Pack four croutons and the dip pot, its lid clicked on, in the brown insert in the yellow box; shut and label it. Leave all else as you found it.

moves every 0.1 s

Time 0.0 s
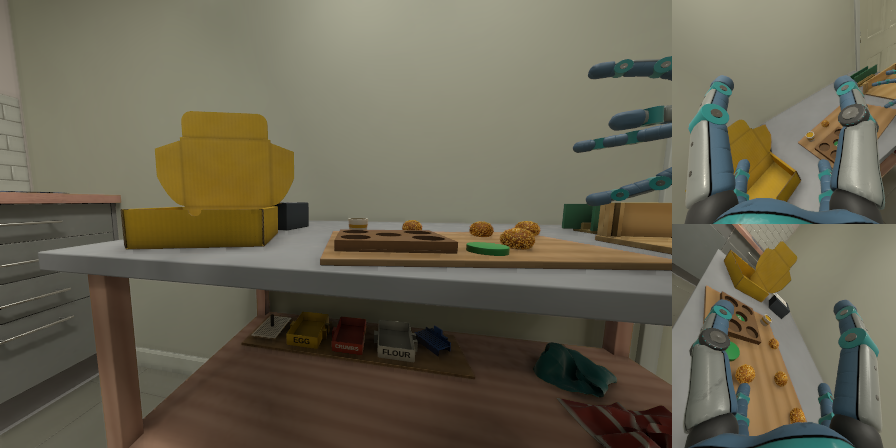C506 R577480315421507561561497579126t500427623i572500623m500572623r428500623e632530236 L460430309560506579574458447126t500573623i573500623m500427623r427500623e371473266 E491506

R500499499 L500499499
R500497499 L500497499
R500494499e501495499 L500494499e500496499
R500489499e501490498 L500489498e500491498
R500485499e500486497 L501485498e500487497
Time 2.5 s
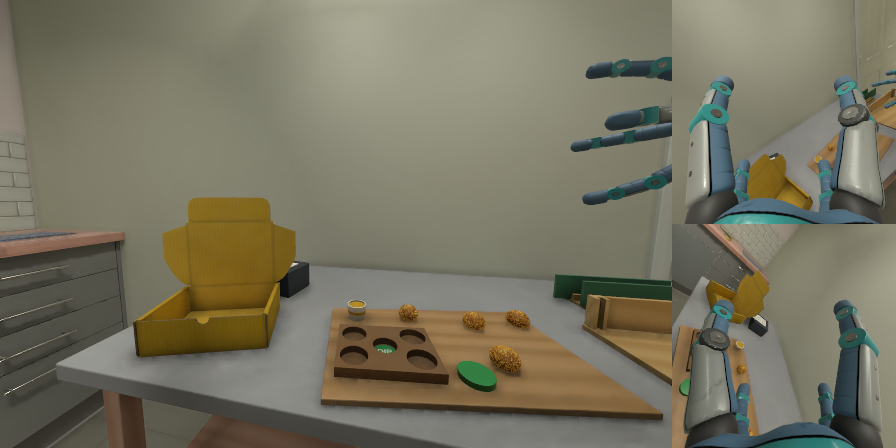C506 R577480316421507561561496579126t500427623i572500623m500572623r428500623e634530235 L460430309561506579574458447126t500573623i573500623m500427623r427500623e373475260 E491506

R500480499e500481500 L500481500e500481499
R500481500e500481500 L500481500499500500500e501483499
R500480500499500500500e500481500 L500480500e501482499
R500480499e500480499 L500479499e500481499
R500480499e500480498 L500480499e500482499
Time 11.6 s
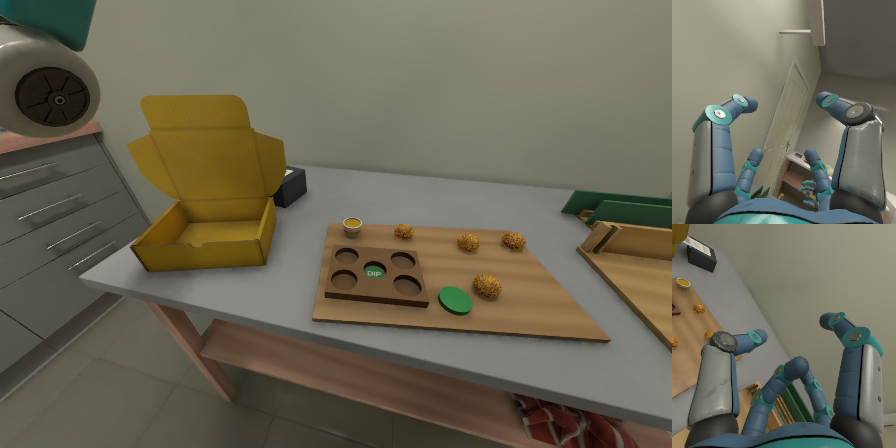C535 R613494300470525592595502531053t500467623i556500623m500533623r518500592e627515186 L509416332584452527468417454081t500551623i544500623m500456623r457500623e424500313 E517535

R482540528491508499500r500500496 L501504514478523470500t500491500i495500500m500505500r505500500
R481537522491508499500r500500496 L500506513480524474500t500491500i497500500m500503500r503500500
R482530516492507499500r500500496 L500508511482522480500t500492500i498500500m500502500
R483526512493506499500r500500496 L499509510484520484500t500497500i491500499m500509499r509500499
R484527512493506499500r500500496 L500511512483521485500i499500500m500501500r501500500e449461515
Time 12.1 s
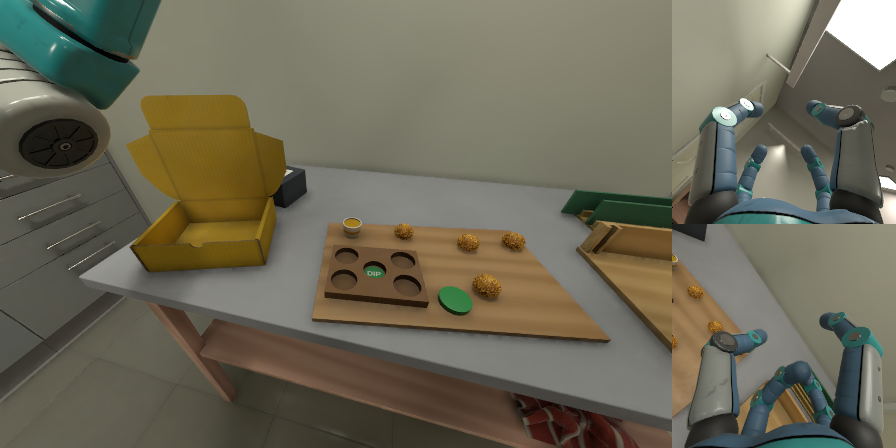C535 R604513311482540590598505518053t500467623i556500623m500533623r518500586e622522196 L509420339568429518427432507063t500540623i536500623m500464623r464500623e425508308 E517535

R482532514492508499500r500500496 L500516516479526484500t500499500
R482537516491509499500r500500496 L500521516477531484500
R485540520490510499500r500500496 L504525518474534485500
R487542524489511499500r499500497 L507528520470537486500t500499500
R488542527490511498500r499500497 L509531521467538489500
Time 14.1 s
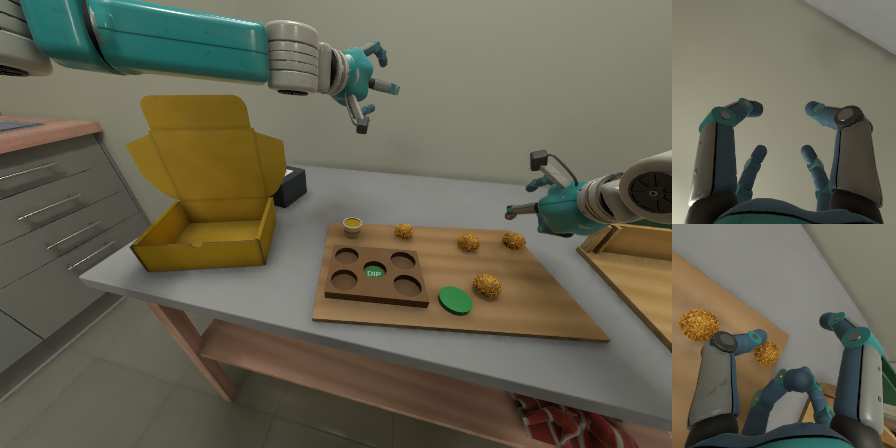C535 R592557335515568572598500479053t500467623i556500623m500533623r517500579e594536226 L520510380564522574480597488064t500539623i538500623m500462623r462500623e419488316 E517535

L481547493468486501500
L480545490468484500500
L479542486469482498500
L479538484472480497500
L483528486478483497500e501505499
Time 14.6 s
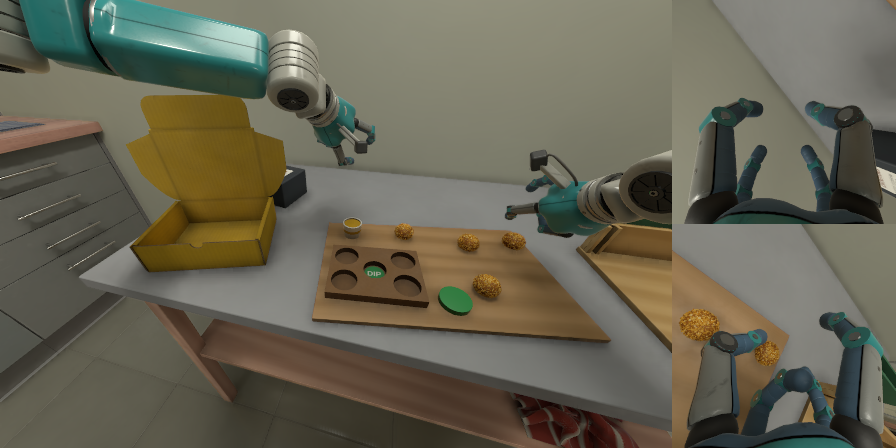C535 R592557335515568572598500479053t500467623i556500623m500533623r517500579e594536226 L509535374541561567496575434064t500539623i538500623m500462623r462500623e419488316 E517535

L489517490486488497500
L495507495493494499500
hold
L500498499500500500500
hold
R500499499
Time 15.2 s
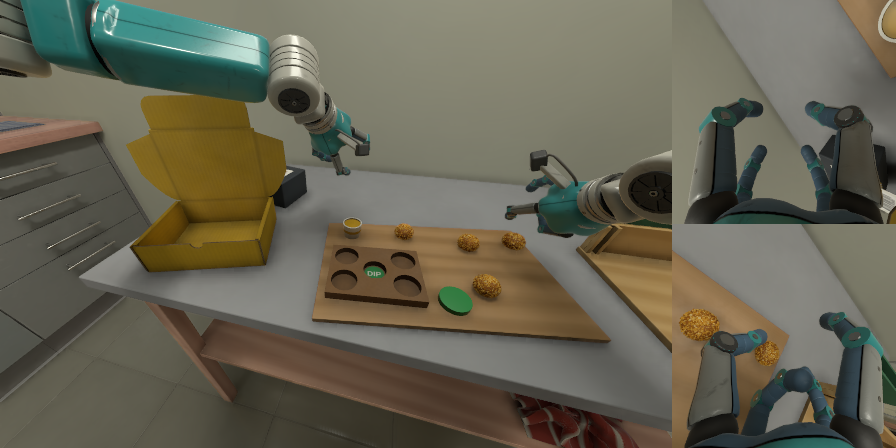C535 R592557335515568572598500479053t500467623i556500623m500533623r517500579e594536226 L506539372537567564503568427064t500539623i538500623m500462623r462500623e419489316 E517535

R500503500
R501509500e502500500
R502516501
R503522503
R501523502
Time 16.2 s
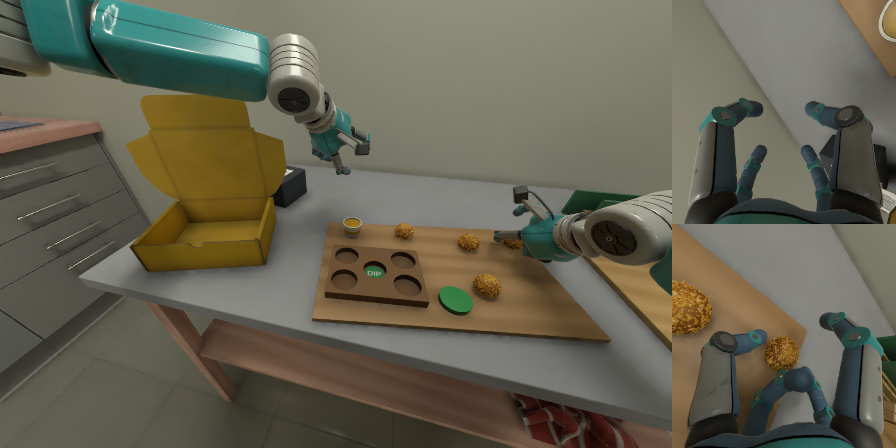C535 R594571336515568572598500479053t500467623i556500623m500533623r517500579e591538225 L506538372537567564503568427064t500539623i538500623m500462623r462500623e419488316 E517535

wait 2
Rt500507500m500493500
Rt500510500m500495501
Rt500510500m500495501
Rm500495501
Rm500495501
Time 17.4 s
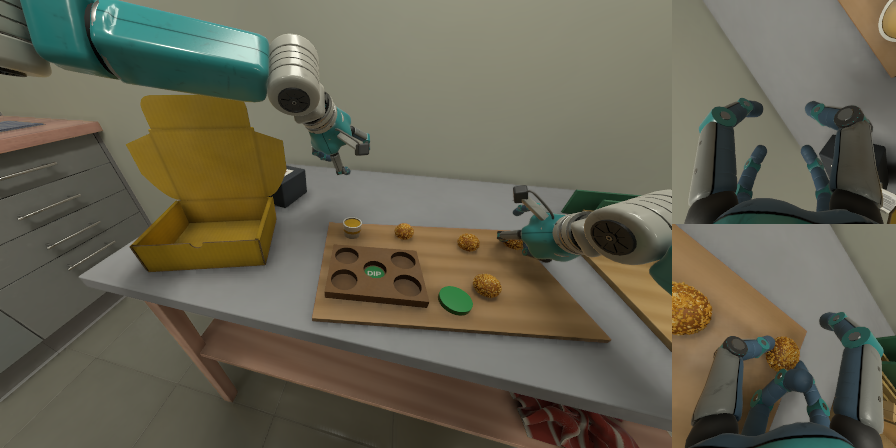C535 R594571336516568572598500479032t500477623i556500623m500522626r517500579e591538226 L506538372537567564503568427064t500539623i538500623m500462623r462500623e419488316 E517535

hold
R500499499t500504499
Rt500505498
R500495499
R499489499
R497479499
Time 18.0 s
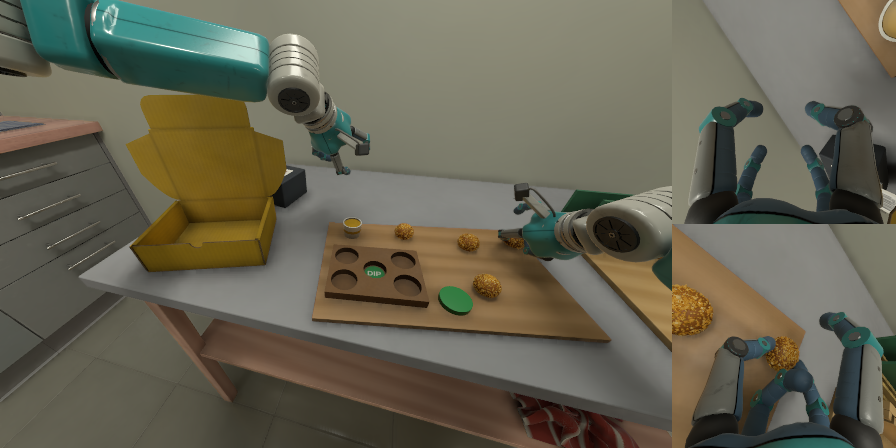C535 R593570336515568572598500479030t500478623i556500623m500522627r517500579e591538226 L506538372537567564503568427064t500539623i538500623m500462623r462500623e419488316 E517535

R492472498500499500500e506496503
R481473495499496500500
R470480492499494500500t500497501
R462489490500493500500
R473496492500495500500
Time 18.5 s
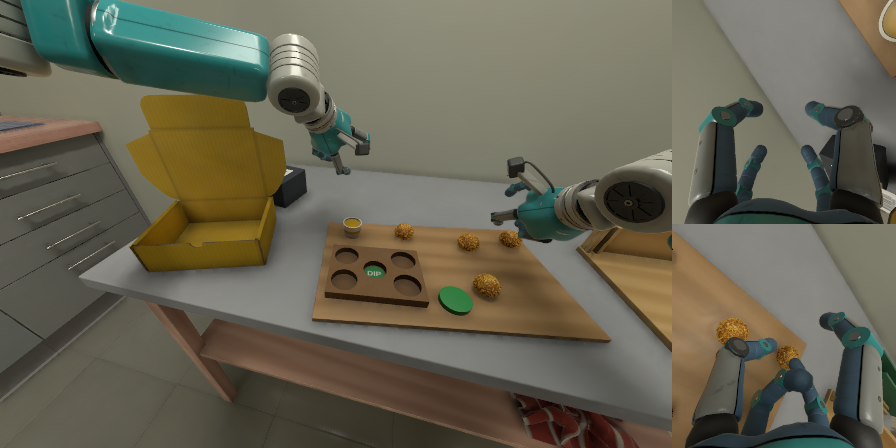C535 R581559333510568572599500487024t500480623i556500623m500517625r517500579e591538226 L506538372537567564503568427064t500539623i538500623m500462623r462500623e419488316 E517535

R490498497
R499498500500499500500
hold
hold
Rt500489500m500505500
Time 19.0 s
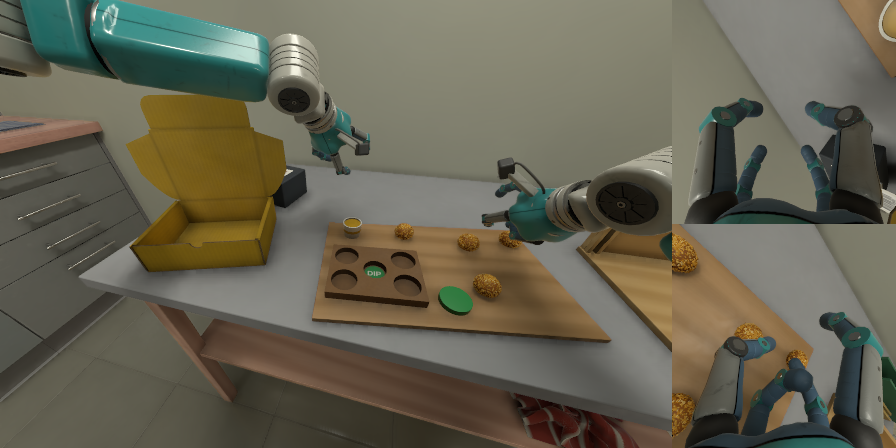C535 R578559333508569572599500489025t500479623i556500623m500517625r517500579e590538226 L506538372537567564503568427064t500539623i538500623m500462623r462500623e419488316 E517535

hold
Rt500491500
Rt500496500m500505499
Rm500505499
Rm500505499
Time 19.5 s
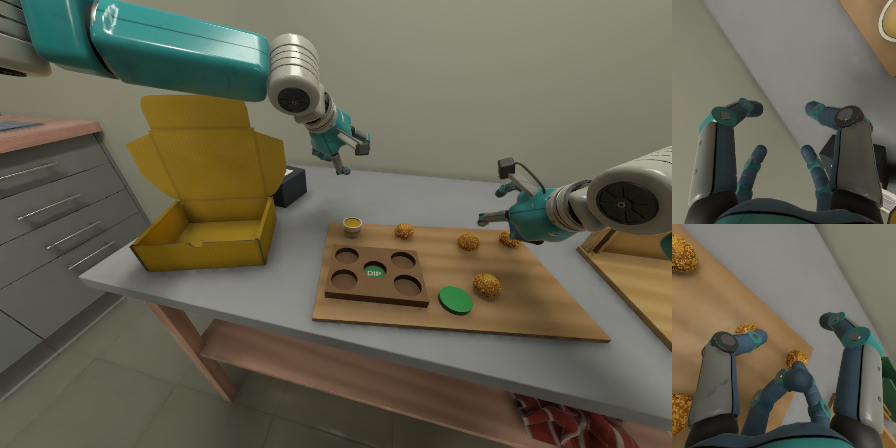C535 R578559333508569572599500489043t500467623i556500623m500523624r517500579e590538226 L506538372537567564503568427064t500539623i538500623m500462623r462500623e419488316 E517535

Rm500505499
Rm500505499
Rm500506499
Rm500506500
hold
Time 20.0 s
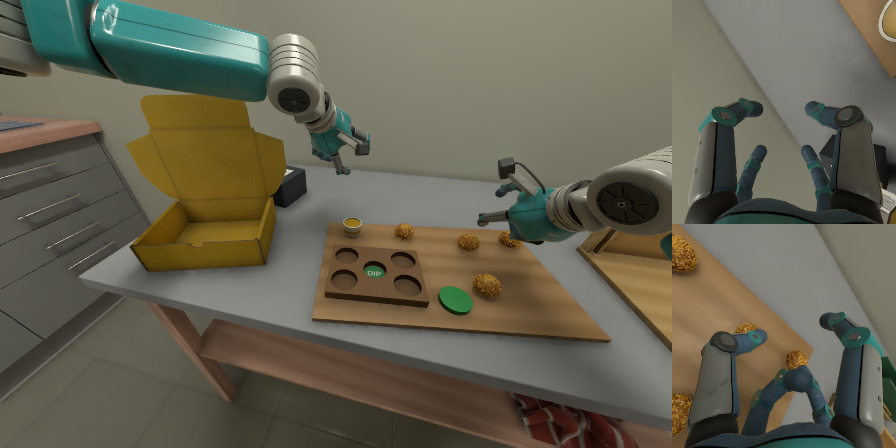C535 R578559333508569572599500489050t500467623i556500623m500531623r517500579e590538226 L506538372537567564503568427064t500539623i538500623m500462623r462500623e419488316 E517535

hold
R505500500500501500500
R512501501500503500500
R522502502500505500500
R528503503501506500500
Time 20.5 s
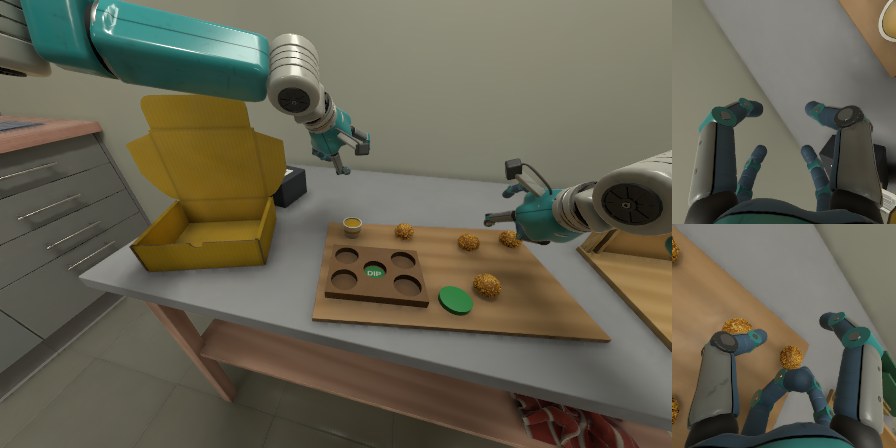C535 R584560333511569572599500485053t500467623i556500623m500533623r517500579e591538226 L506538372537567564503568427064t500539623i538500623m500462623r462500623e419488316 E517535

R523502503501505500500
R515501501500503500500
R507500500
R503499500500501500500
hold
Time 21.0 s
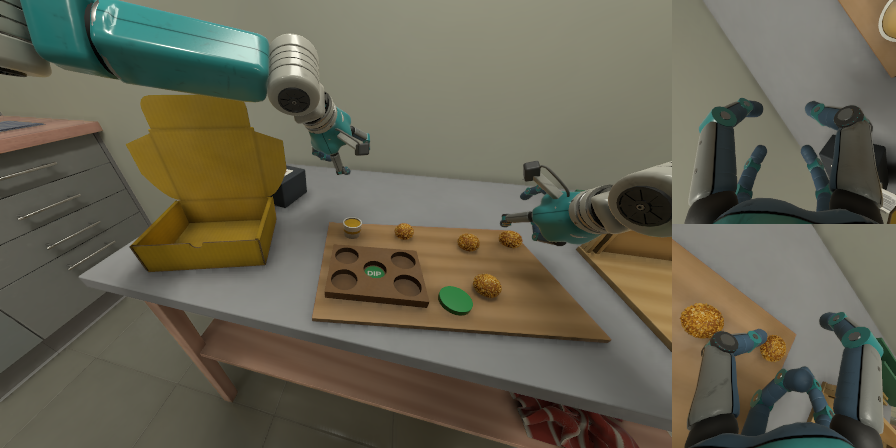C535 R591561334515568572598500480053t500467623i556500623m500533623r517500579e593537226 L506538372537567564503568427064t500539623i538500623m500462623r462500623e419488316 E517535

hold
R499505502
R500513505
R500519506
R500521506e498500503
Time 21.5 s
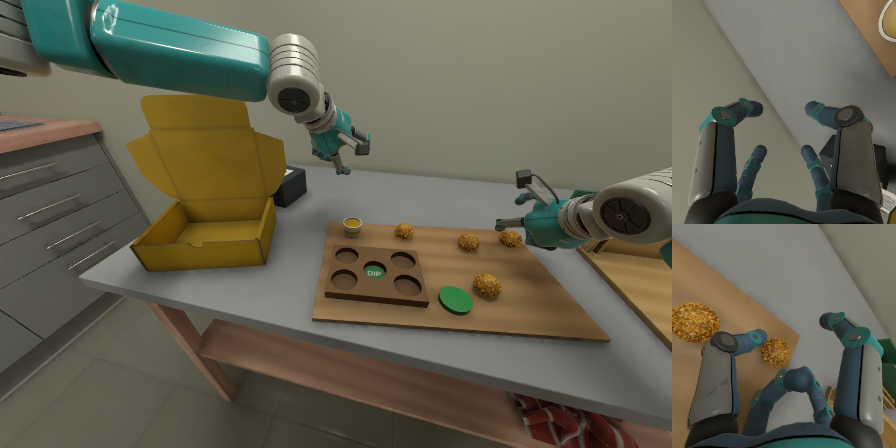C535 R592566337515568571598500479053t500467623i556500623m500533623r517500579e591537227 L506538372537567564503568427064t500539623i538500623m500462623r462500623e419488316 E517535

R500517503e499499502
R501511500
R500505499
hold
hold
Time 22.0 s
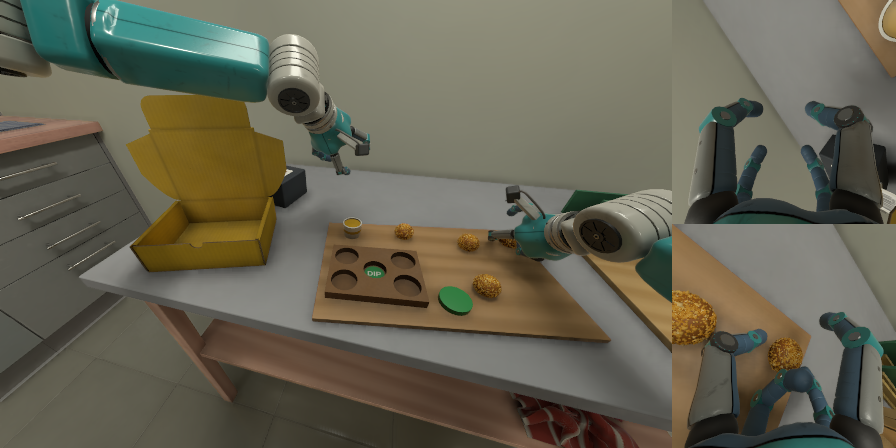C535 R592572338515568572598500479053t500467623i556500623m500533623r517500579e590537227 L506538372537567564503568427064t500539623i538500623m500462623r462500623e419488316 E517535

hold
Rt500511500m500495501
hold
Rt500509500m500495501
Rm500495501
Rm500495501
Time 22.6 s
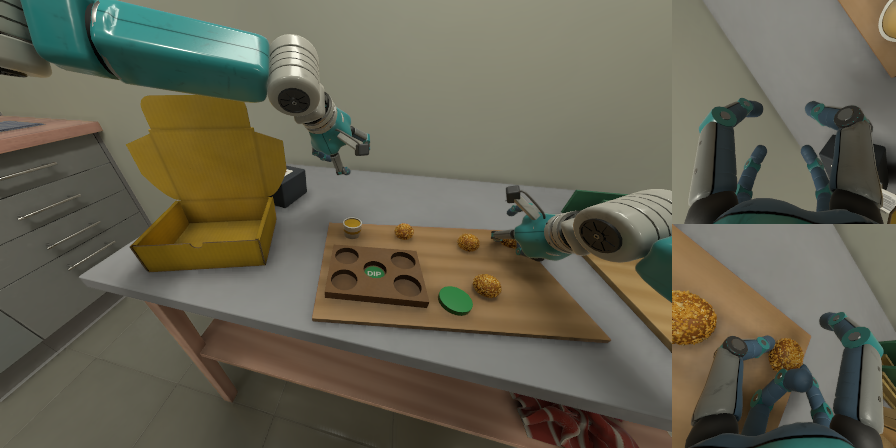C535 R592572338515568572598500479037t500478623i556500623m500528625r517500579e590537227 L506538372537567564503568427064t500539623i538500623m500462623r462500623e419488316 E517535

Rm500495501
Rt500501500m500495501
Rt500502499m500495501
Rt500503498m500494500
Rt500504498m500493499
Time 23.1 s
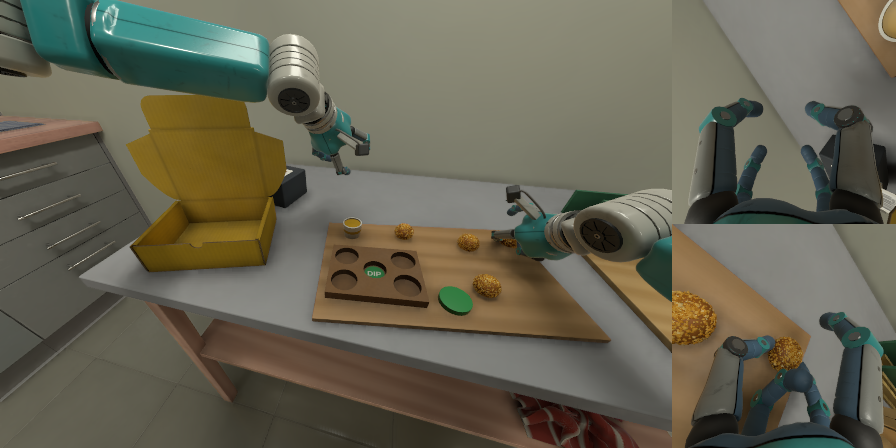C535 R592572338515568572598500479034t500478623i556500623m500525627r517500579e590537227 L507538372537567564503568427064t500539623i538500623m500462623r462500623e419488316 E517535

Rt500505498
Rt500505498
R500498499
R500494499
R499489499
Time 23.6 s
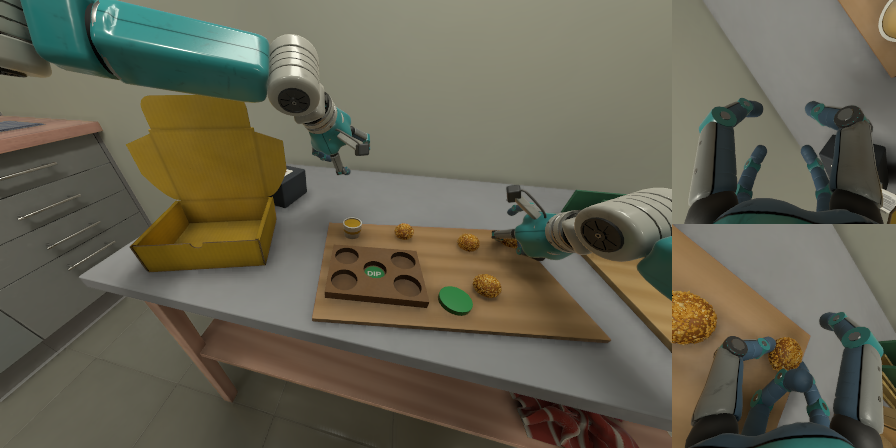C535 R592572337515568571598500479033t500479623i556500623m500525627r517500579e590537227 L506538372537567564503568427064t500539623i538500623m500462623r462500623e419488316 E517535

R497479499
R493472498500499500500
R482472495500496500500
R471478492500494500500
R461488489500492500500e494504497
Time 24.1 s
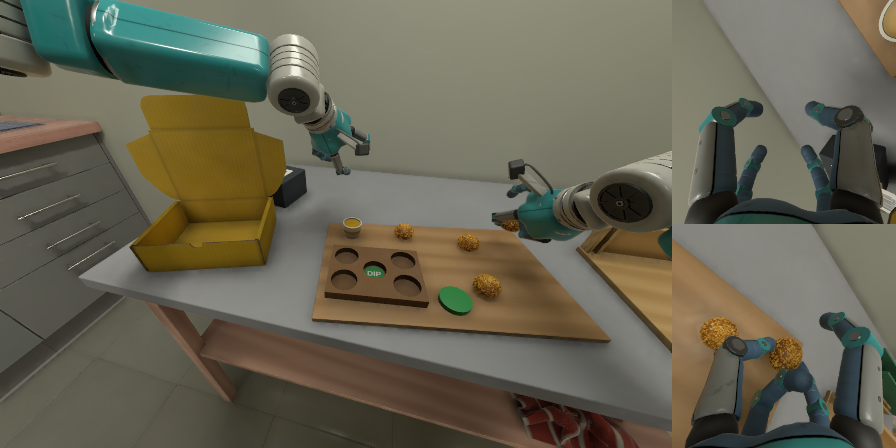C535 R584560336511568572599500485033t500479622i556500623m500525627r517500579e590537227 L506538372537567564503568427064t500539623i538500623m500462623r462500623e419488316 E517535

R455495487499491500500e493505496
R453498486499490500500
R452498487499489500500
R453498487499489500500
R453498487500489500500
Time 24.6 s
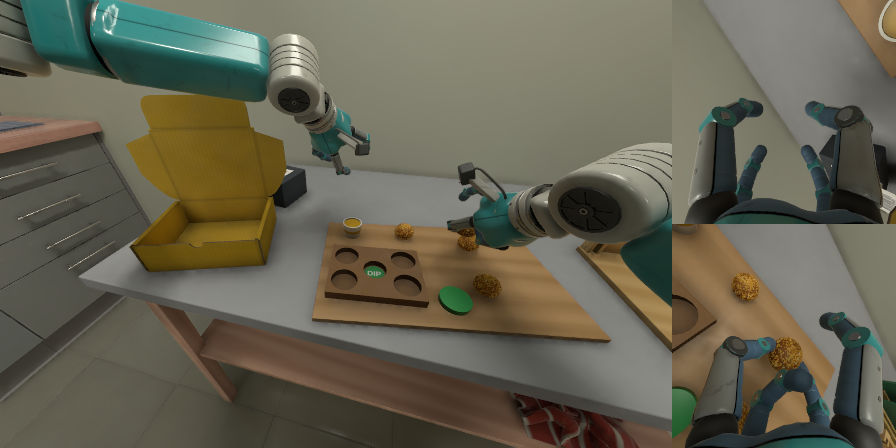C535 R558559329497570572600500504033t500479622i556500623m500525627r517500579e584540226 L507538372537567564503568427064t500539623i538500623m500462623r462500623e419488316 E517535

R453498487500489500500e488503500
R454499487499490500500e489502502
R461502489499492501500
R469505491499494501500
R481506494500496500500
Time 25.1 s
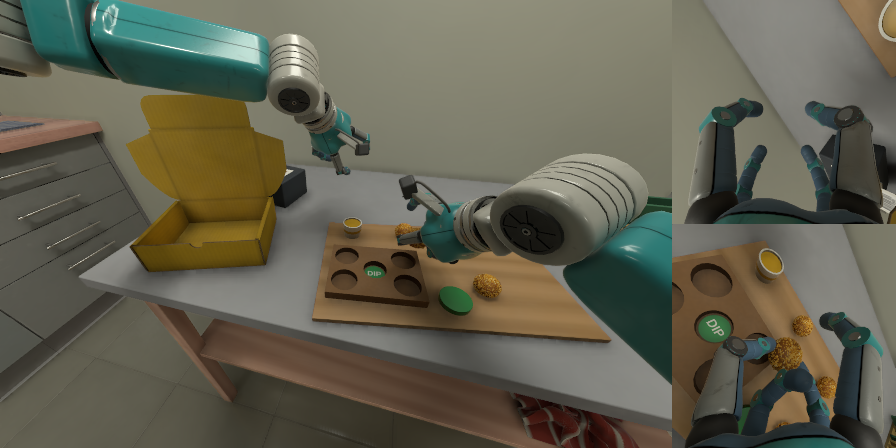C535 R535561323485571569598500521033t500479622i556500623m500525627r517500579e577542226 L506538372537567564503568427064t500539623i538500623m500462623r462500623e419488316 E517535

R490505497
hold
hold
hold
R499503498
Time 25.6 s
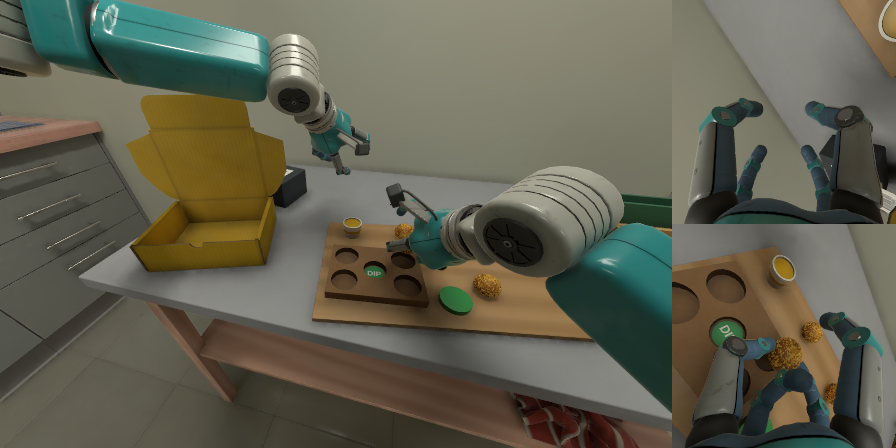C535 R533562323484570569598500522033t500479622i556500623m500525627r517500579e576543225 L506538372537567564503568427064t500539623i538500623m500462623r462500623e419488316 E517535

R498508498
R498511498
R498512498
R499510499
R500506499
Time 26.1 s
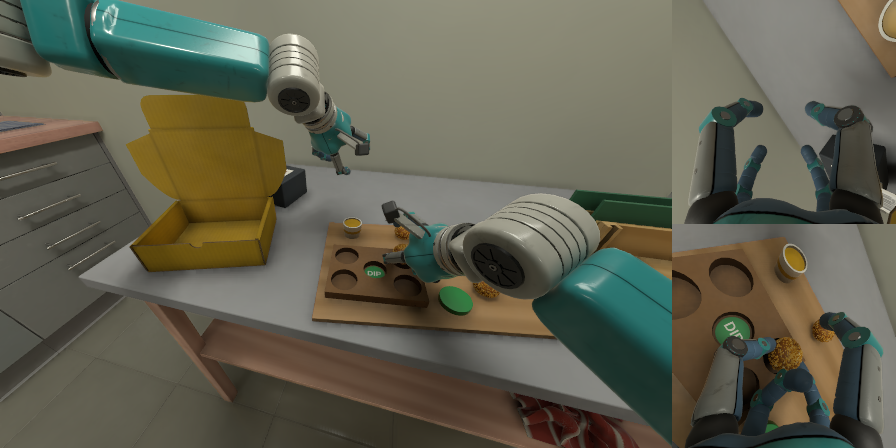C535 R532569322484571569598500522033t500479622i556500623m500525627r517500579e575544223 L506538372537567564503568427064t500539623i538500623m500462623r462500623e419488316 E517535

hold
hold
hold
Rt500490500m500506500
Rt500491499m500505499
Rt500492499
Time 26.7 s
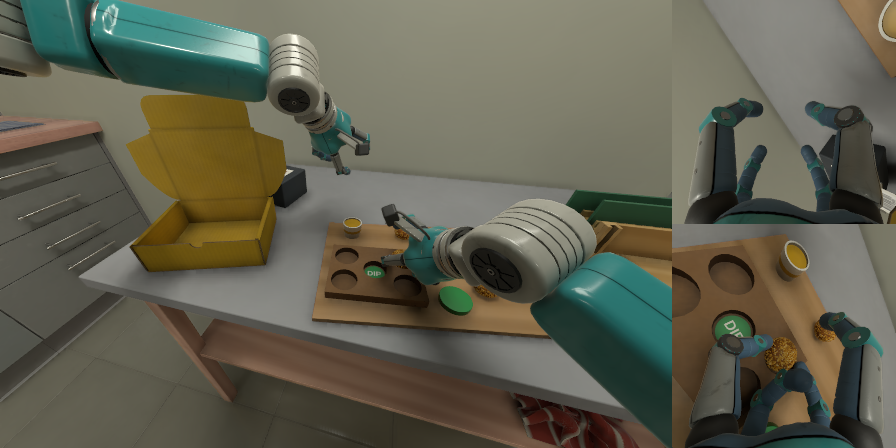C535 R532569322484570569598500522042t500472622i556500623m500528627r517500579e575544223 L506538372537567564503568427064t500539623i538500623m500462623r462500623e419488316 E517535

Rt500493500m500505499
Rt500496501m500505499
Rm500505499
Rt500500501m500504499
Rm500502499
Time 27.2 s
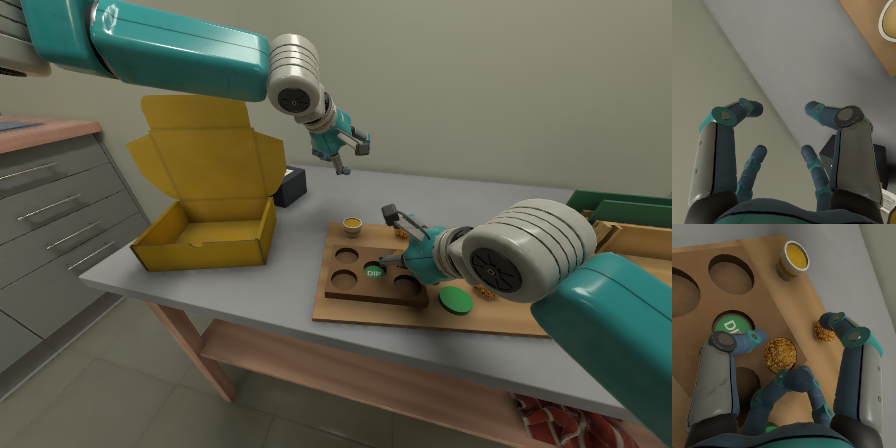C535 R532569322484570569598500522054t500467623i556500623m500534625r517500579e575544223 L506538372537567564503568427064t500539623i538500623m500462623r462500623e419488316 E517535

Rm500500498
hold
Rm500499499
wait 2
R500493499
R501487498500501500500e504498503
R508481495500503500500
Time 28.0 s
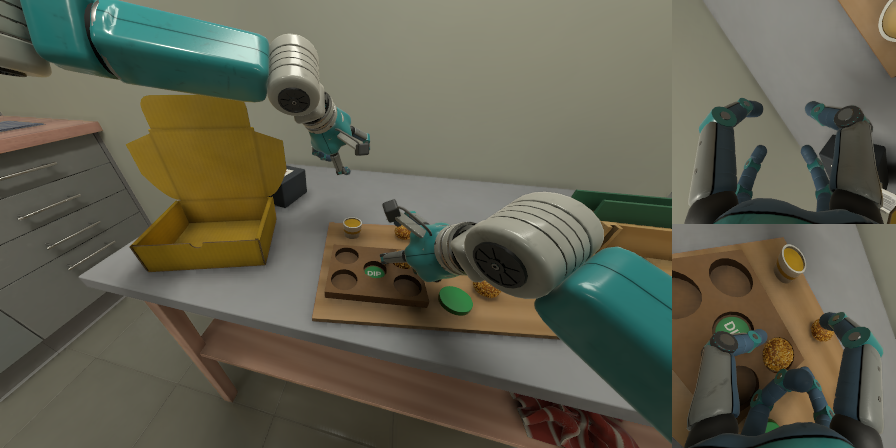C535 R532567322485570569598500521053t500467623i556500623m500533624r517500579e575543224 L506538372537567564503568427064t500539623i538500623m500462623r462500623e419488316 E517535

R516478491500506500500
R525483486500513500500
R531492482500520500500
R534497480500524500500e492509478
R535499480500525500500e491507480
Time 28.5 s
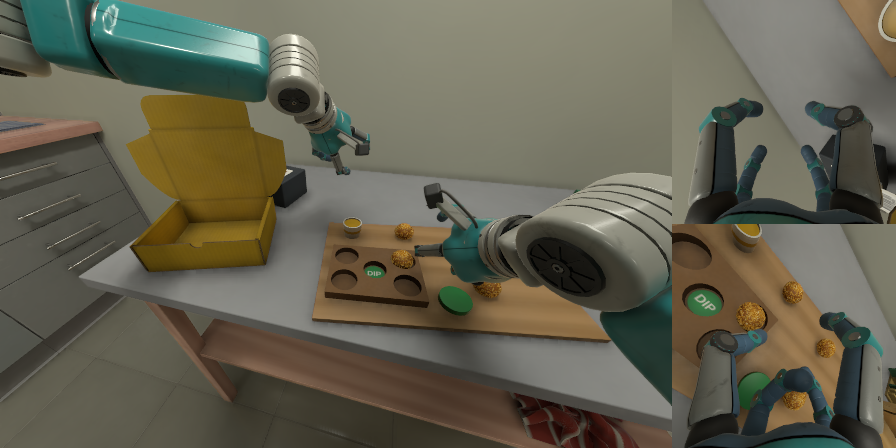C535 R546560314505571571600500493053t500467623i556500623m500533624r517500579e575546215 L507538372537567564503568427064t500539623i538500623m500462623r462500623e419488316 E517535

R533499481500525500500e489506483
R530500482500523500500e488504486
R522500487500517499500e491503491
R515499492500511499500e494501496
R507499496500506500500e497500498
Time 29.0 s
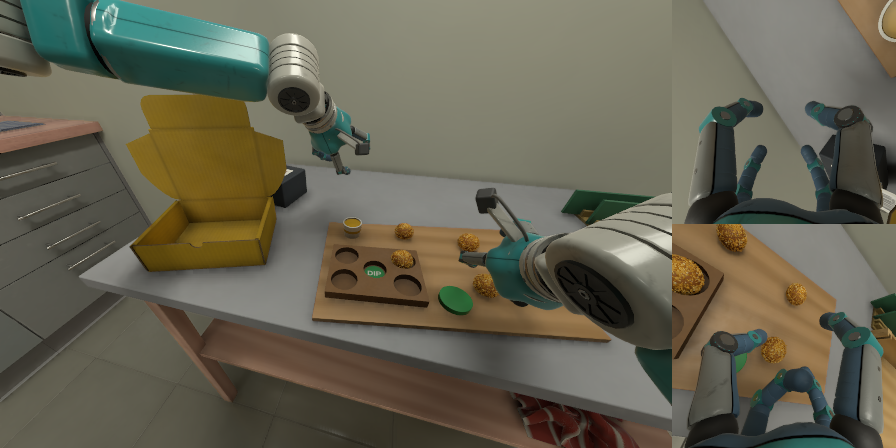C535 R561561306530570564591500458053t500467623i556500623m500533624r517500579e570549208 L507538372537567564503568427064t500539623i538500623m500462623r462500623e419488316 E517535

hold
hold
hold
R499505502
R500513505
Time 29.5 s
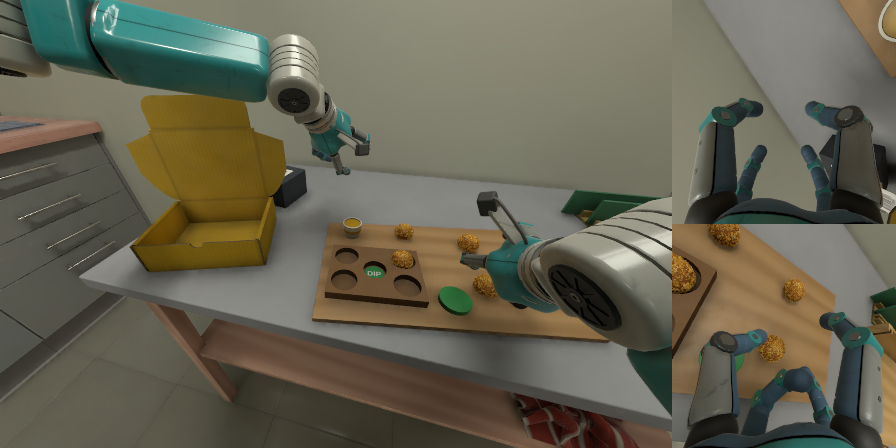C535 R562563306531570564590500456053t500467623i556500623m500533624r517500579e570549208 L506538372537567564503568427064t500539623i538500623m500462623r462500623e419488316 E517535

R500519506
R500521505
R500517502
R500511500
R500505499
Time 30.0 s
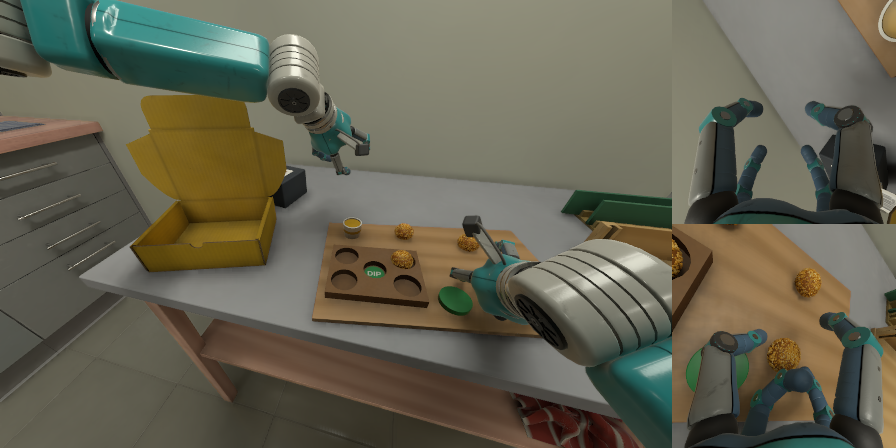C535 R562572308531570564590500456053t500467623i556500623m500533624r517500579e569549207 L506538372537567564503568427064t500539623i538500623m500462623r462500623e419488316 E517535

hold
hold
hold
Rt500510500m500495501
hold
Rt500509500m500495501
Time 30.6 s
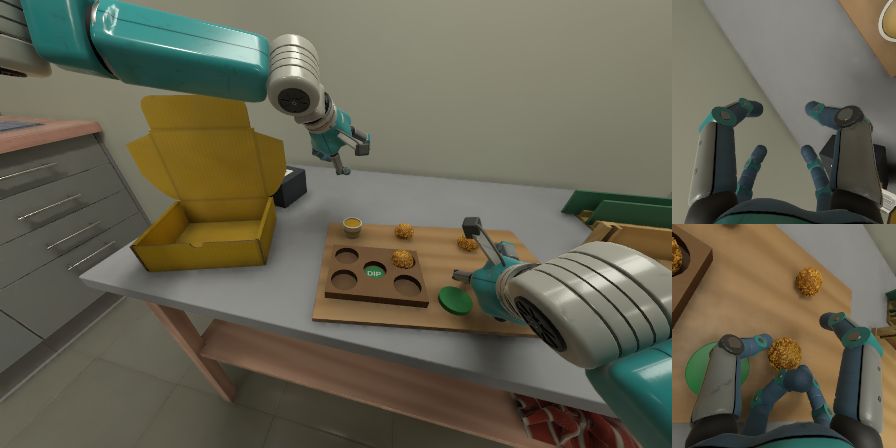C535 R562572308531570564590500456041t500475623i556500623m500530625r517500579e569549207 L506538372537567564503568427064t500539623i538500623m500462623r462500623e419488316 E517535

Rm500495501
Rt500502500m500495501
Rm500495501
Rm500494500
Rm500493499
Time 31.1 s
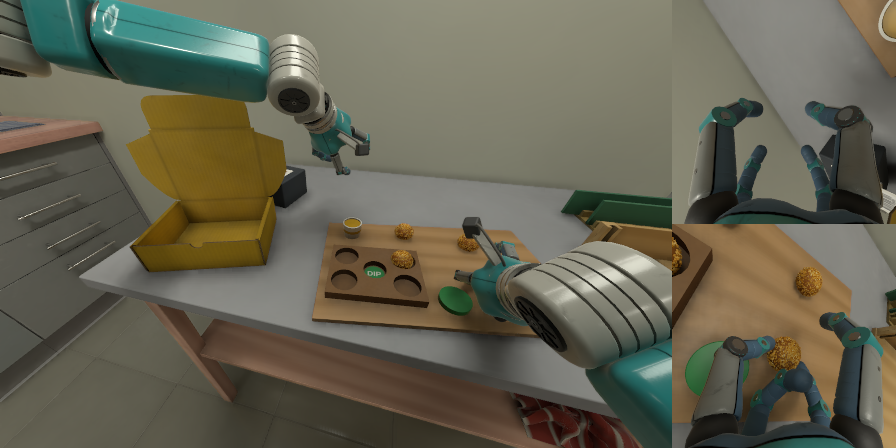C535 R562572308531570564590500456033t500478623i556500623m500524626r517500579e569549207 L506538372537567564503568427064t500539623i538500623m500462623r462500623e419488316 E517535

Rt500501500m500492499
Rt500502500
Rt500504499
Rt500505498
R500498500t500507497
R500494500t500507496
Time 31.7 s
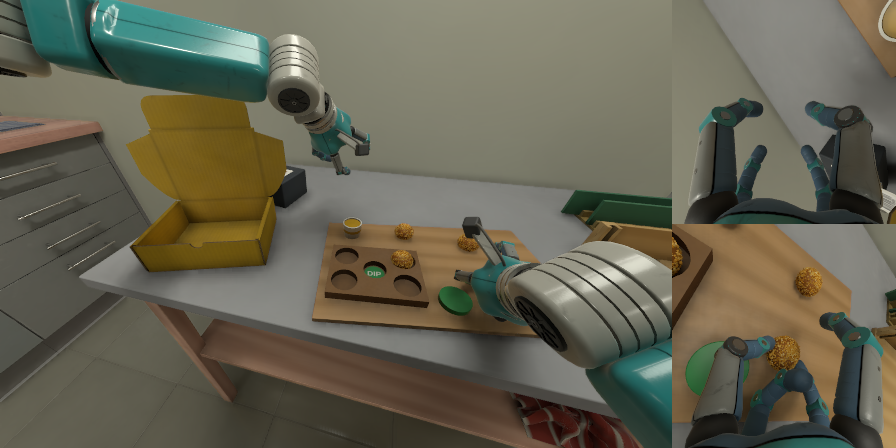C535 R562572308531570564590500456031t500478623i556500623m500522627r517500579e569549207 L506538372537567564503568427064t500539623i538500623m500462623r462500623e419488316 E517535

R499487500e503499505
R495476499500498500500e503499508
R491470499500496500500e501499509
R482474499500490500500
R474482499500483500500
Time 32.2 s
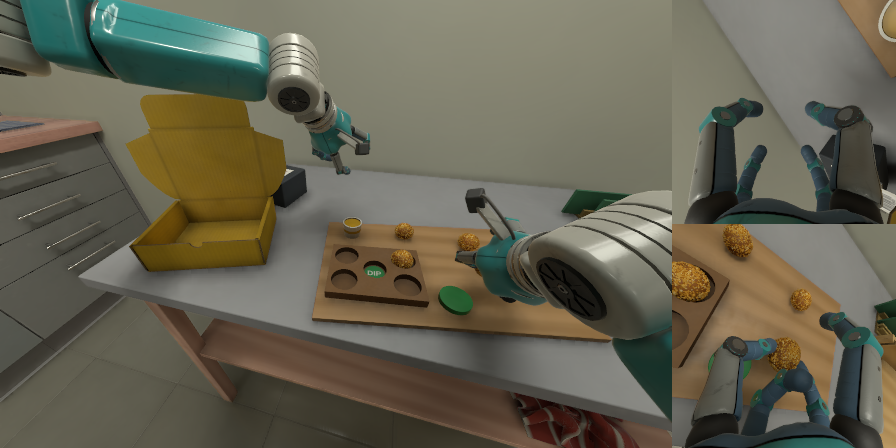C535 R557561308525571566593500464030t500480622i556500623m500524627r517500579e570548210 L507538372537567564503568427064t500539623i538500623m500462623r462500623e419488316 E517535

R470490499500478500500
R468496499500475500500
R467499499500474500500e518496504
R467499499501475500500e518494508
R471502499501478500500
